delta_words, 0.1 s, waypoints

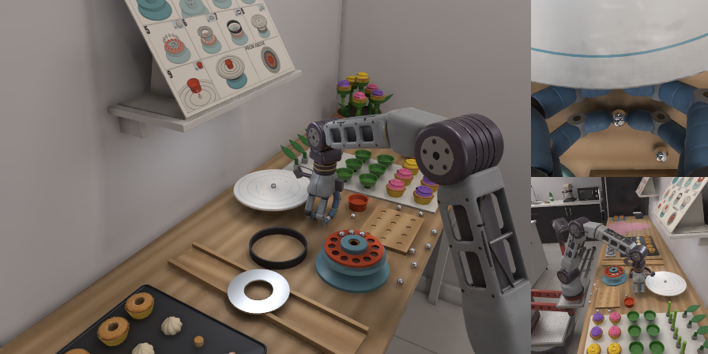R 143 651 968, 0 100 -1, 54 1 84, 7, tips 19 -13 131, 18 10 130, -18 14 131, -18 -16 131. Camera 652, -1 47 88, 100 2 0

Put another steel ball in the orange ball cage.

R left 1 up 21 near 16 cw 1 close 7t500503497i500495496m500492496r500508496
